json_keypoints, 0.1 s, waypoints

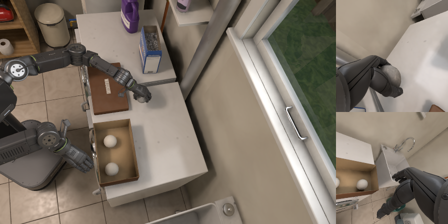R 567 37 328, 0 0 -100, 100 0 0, 81, tips 13 -10 103, 18 89 104, 3 90 105, -11 90 102, -24 88 86. L 590 500 108, 11 3 -99, -94 -33 -11, 50, tips 13 -9 105, 18 -70 105, 3 -73 106, -11 -72 102, -23 -69 92. Camera 817 -83 1340, -5 44 -90, 86 47 19
{"right": {"points": [567.5, 37.0, 448.2, 517.1, 36.9, 328.2, 617.7, 36.9, 328.1], "thumb": [12.5, -10.3, 103.3], "index": [17.8, 89.0, 104.3], "middle": [3.3, 89.6, 105.3], "ring": [-10.6, 89.9, 102.2], "little": [-23.7, 87.8, 85.8]}, "left": {"points": [577.2, 496.1, 227.6, 557.4, 488.5, 104.4, 622.9, 511.8, 112.3], "thumb": [13.4, -9.2, 104.7], "index": [17.6, -70.5, 105.4], "middle": [3.4, -73.0, 105.5], "ring": [-10.7, -72.0, 102.3], "little": [-22.7, -69.2, 92.1]}}

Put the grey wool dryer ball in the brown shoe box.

{"right": {"points": [567.7, 37.1, 448.8, 517.4, 37.1, 328.8, 618.0, 37.1, 328.7]}, "left": {"points": [596.9, 405.9, 261.8, 581.7, 396.9, 140.1, 629.4, 420.3, 144.1], "thumb": [13.3, -14.5, 104.7], "index": [17.6, -66.5, 105.4], "middle": [3.4, -69.3, 105.1], "ring": [-10.7, -70.1, 102.3], "little": [-22.7, -67.3, 92.1]}}
